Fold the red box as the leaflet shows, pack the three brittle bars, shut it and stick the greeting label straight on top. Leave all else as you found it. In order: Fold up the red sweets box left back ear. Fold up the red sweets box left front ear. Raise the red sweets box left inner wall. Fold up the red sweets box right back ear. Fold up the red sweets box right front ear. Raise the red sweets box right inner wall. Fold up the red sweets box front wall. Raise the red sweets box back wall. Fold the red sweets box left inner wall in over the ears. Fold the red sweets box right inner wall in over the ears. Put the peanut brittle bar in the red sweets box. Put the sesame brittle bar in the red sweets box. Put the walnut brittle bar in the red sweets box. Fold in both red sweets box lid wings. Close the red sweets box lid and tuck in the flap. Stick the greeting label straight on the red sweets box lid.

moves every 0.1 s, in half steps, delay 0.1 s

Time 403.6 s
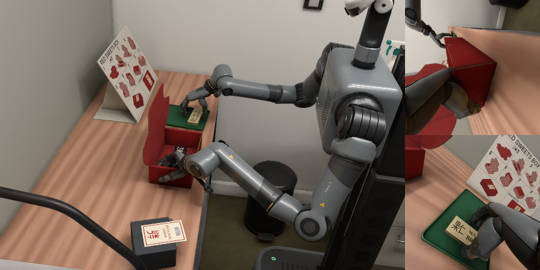C534 R504725623500600500402500521055t517511623i527582624m506582624r484583621e616694621 L480722516423564506485491401024t517474624i525433624m506433625r486433621e588702450

Rt500504500i500495500m500495500r500495500
Rt500504500m500495500r500495500
Rt500504500i500496500m500495500r500495500
Rt500499500i500501500m500495500r500495500
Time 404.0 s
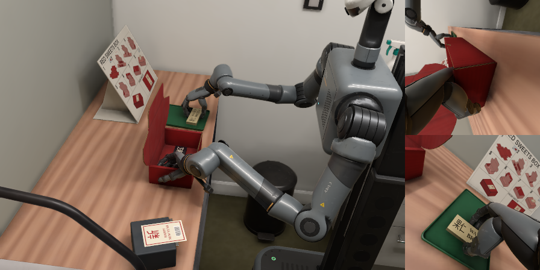C534 R504724623500600500402500521044t517516623i526576624m506576624r485577621e616694621 L480722516423564506485491401024t517474624i525433624m506433625r486433621e588702450

Rt501503500i500499500m500501500r500496500
Rt501508499i500497500m500500499
Rt501514498i500494499m500499499
Rt500512498m500497499
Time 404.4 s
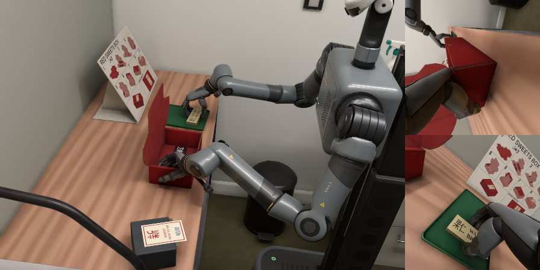C534 R504724623500600500402500521042t517516624i526575624m506574625r485572621e616694621 L480722516423564506485491401024t517474624i525433624m506433625r486433621e588702450

Rt500512498i499493499m500496500r500498499
hold
hold
R500486500
R500466500
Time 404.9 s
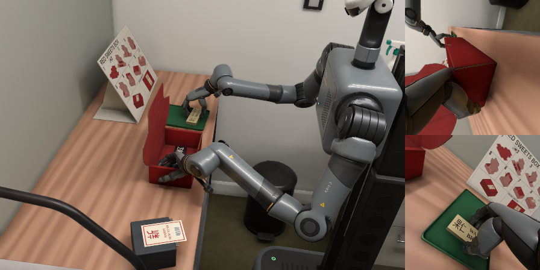C534 R504724623500600500402500521040t517518623i526575625m506574625r485572621e616694621 L480722516423564506485491401024t517474624i525433624m506433625r486433621e588702450

R500432497e486482520
R501408490500498500500e478478523
R501414462
R500436428499496499500
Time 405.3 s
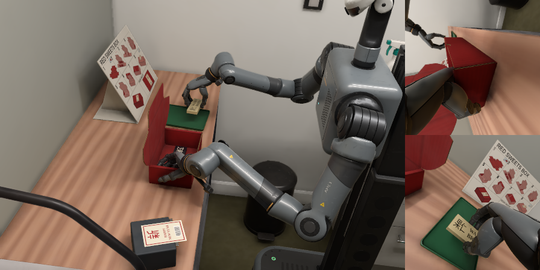C534 R504711622500600500402500521040t516518623i526575625m506574625r485571621e614691624 L480722516423564506485491401024t517474624i525433624m506433625r486433621e588702450

R501458407
R500472400501496499500
R494480397
R489486397500498500500
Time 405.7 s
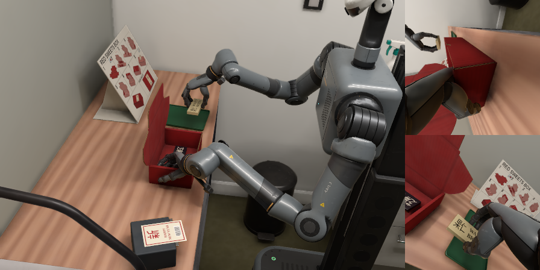C534 R504700601500600501402500518040t516518623i526575625m506574625r485571620e607692621 L480722516423564506485491401024t517474624i525433624m506433625r486433621e588702450

R480492397499496501500
R472496397
R469500397499496499500
R467500399
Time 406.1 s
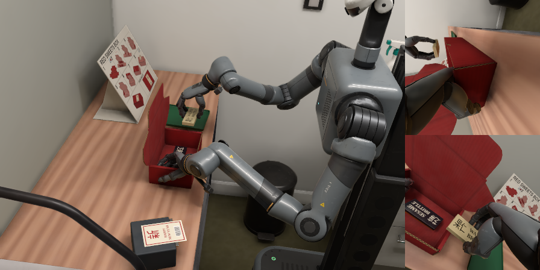C534 R499699578500600500401500516040t516518623i526575625m506574625r485571620e596693613 L480722516423564506485491401024t517474624i525433624m506433625r486433621e588702450

R467498399500498500500
R469502400
R472520408499498501500
R475542423
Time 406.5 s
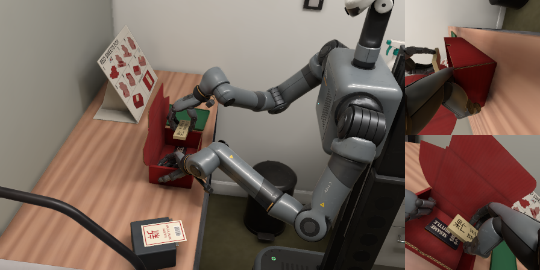C534 R492699556501600500401500515040t516518623i526575625m506574625r485571620e583691601 L480722516423564506485491401024t517474624i525433624m506433625r486433621e588702450

R485570455e501506482
R496590485e520514500
R501572501m500495498r500500501e521514504
R503538503t501509499i500495499m500497499
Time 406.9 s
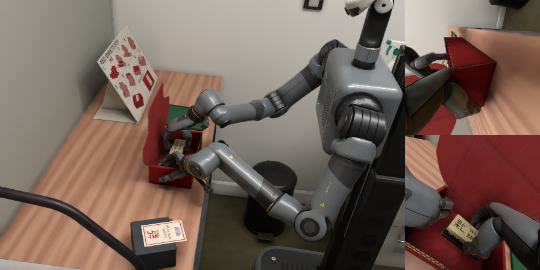C534 R489715547501600500401501514040t516518623i526575625m506574625r485571621e582692596 L480722516423564506485492401024t517474624i525433624m506433625r486433621e588702450

R503514500t500503500i500498500m500499500r500499500
R500504500t500499500i500501500m500501500r500500499
Rt500499500i500502500m500502500r500501499
Rt500499500i500502500m500502500r500502500
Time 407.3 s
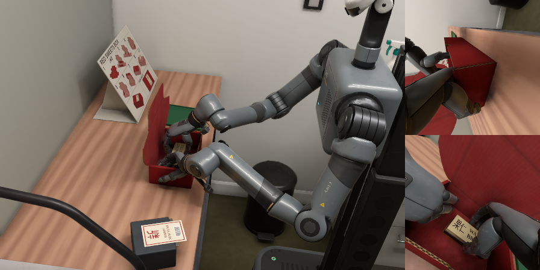C534 R489718547500600500401500514043t516516624i526575625m506575625r485572621e584693596 L480722516423564506485492401024t517474624i525433624m506433625r486433621e588702450

Rt500498500i500503500m500503500r500503500
Rt500495500i500505500m500506500r499506500
Rr499507500
Rt501498500m500503500
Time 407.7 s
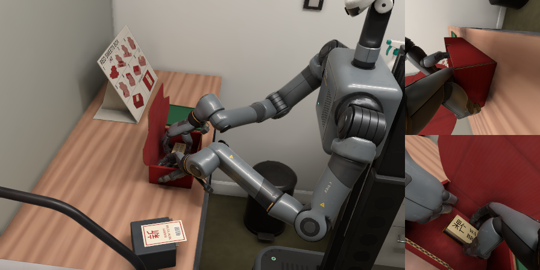C534 R489718547500600500401500514050t516513624i527580625m506580625r485577621e584693596 L480722516423564506485492401024t517474624i525433624m506433625r486433621e588702450

hold
hold
hold
R500476500 Lt500493500i500504500m500505500r500504500
R500448500t500504500i500497500m500497500r500497500
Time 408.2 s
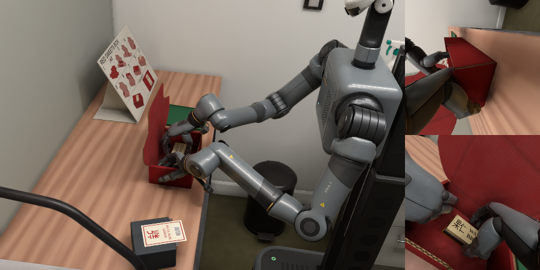C534 R489718547500600500401500514053t517512624i527581625m506581625r484581621e584693596 L480722516423564506485491401024t517474624i525433624m506433625r486433621e588702450

R501424499501500501500t500510500i499492500m500491500r501492500 Lt500494500i500504500m500505500r500504500
R503412500502500507500t500504500i500498500m500499500r501494500 Lt500499500i500504500m500505500r500505500
R504406499502500518500t501516498i499492499m500496499r500495500 Li500504500m500505500
R504406499503500528500t500502500i500496500m500495500r500497500e492488514 Li500504500m500505500r500505500
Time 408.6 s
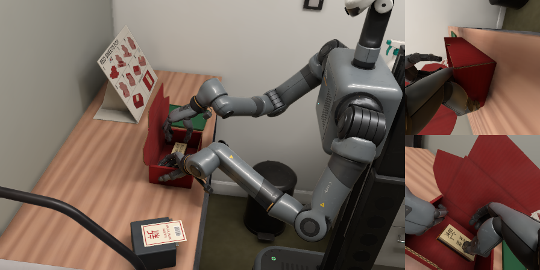C534 R489703547497600500401497514041t517518624i526576625m506576625r485575621e580691596 L480722516423564506485492401013t517468624i525438625m506439625r486438621e588702450

R504404496503500531500t500503500i500496500m500495500r500496500e490488516 Li500505500m500505500r500505500e503502506
R506406491502498533500i500498500m500496500e490490510 Li500505500m500505500r500505500
R505410489502498533500t501513498i499493499m500497499e490490507 Li500505500m500505500r500505500
R505408489503500531500t499500500i500499500m500498500e486486506 Lt501496499i500501500m500501499r501506500
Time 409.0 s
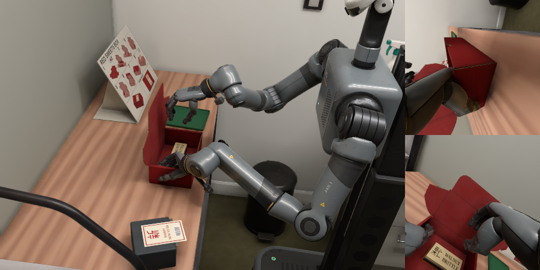C534 R490679546471596502405471513031t517524623i526571624m506571625r485571621e579689598 L480722516423564506485492401008t516469624i524444625m506445625r487445621e588702451

R504408490503500531500t500507498i500496499m500497499e483484503 Lt502481494i499507497m500504497
R500412492502498533500t499494501i500502501m500500501e483484506 Lt504467486i499514493m500508495
R479428496502498533500 Lt506460480i498520490m500511494r501507497
R452448504502500533500
